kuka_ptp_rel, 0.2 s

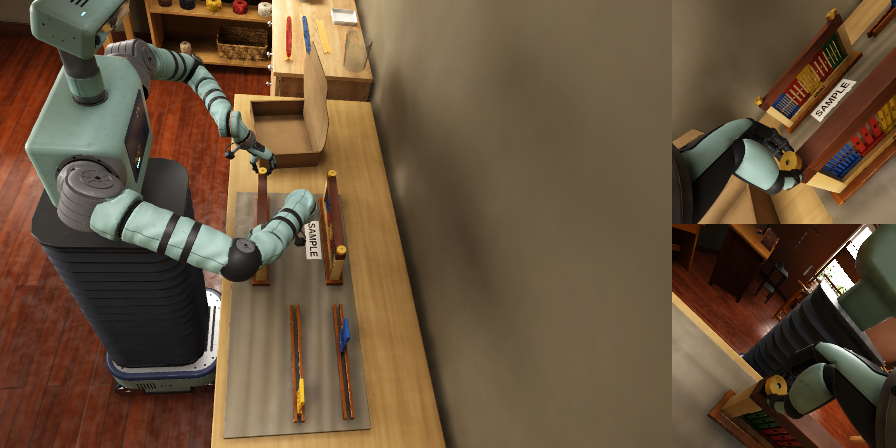R joints 70 33 -83 80 146 -110 -86, 365 -102 982, -1 -1 -100, -100 2 1, 19, tips 12 24 104, 20 56 105, 5 55 104. L joints 22 56 -49 131 45 -93 95, 363 205 980, 0 1 -100, -100 2 0, 19, tips 13 -23 104, 20 -56 105, 5 -54 105. Torso joints 403. Base. Camera 353 -841 2058, 17 60 -78, 99 -9 14

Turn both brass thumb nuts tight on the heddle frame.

R: PTP_REL {A1 -2.96, A2 6.31, A3 1.89, A4 4.97, A5 -3.96, A6 15.86, A7 9.77}
R: GRIP(4.3)
R: SET_thumb({thumb_x 0.0, thumb_y 1.7, thumb_z -0.9})
R: SET_index({index_x -0.4, index_y -1.8, index_z -0.3})
R: SET_middle({middle_x 0.4, middle_y -1.2, middle_z -0.3})
L: PTP_REL {A1 3.98, A2 8.78, A3 -3.77, A4 -2.64, A5 4.11, A6 25.67, A7 -29.66}
L: GRIP(4.3)
L: SET_thumb({thumb_x -0.8, thumb_y 1.4, thumb_z 0.4})
L: SET_middle({middle_x 0.4, middle_y 0.9, middle_z 0.3})
